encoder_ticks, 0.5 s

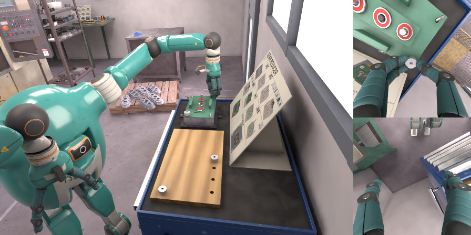R joints 110 68 -55 122 114 -103 -6, 367 -149 1074, 0 0 -100, 0 100 0, 126, tips 0 -75 146, 12 74 147, -12 74 147. L joints 121 120 -97 92 -76 97 139, 349 594 1040, 0 0 -100, -80 60 0, 15, tips 0 16 145, 12 -17 147, -12 -16 146. Torso joints 436. Base. Camera 842 -281 1534, -54 66 -52, 80 59 -8
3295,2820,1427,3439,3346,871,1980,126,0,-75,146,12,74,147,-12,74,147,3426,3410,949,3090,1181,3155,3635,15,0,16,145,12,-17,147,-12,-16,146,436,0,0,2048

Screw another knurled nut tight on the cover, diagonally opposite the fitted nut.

3295,2820,1427,3439,3345,871,1980,126,0,-75,146,12,74,147,-12,74,147,3390,3405,976,3085,1189,3149,3075,0,0,4,140,12,-5,143,-12,-7,143,436,0,0,2048
